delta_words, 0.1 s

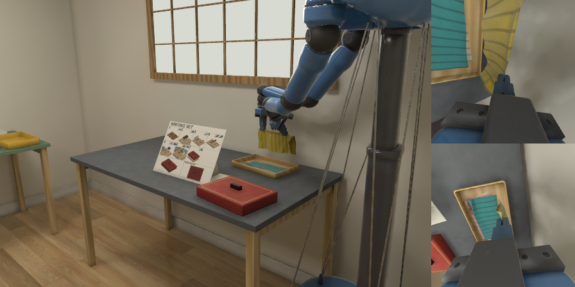R 270 444 2095, 0 100 0, 73 0 68, 2. L 374 447 1974, 45 79 42, 57 -62 54, 2. Base. Camera 654, 0 25 97, 100 2 0

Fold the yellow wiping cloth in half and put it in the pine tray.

R down 20 ccw 1 close 2 L left 1 down 20 near 1 tipaway 0 close 1 B500500500
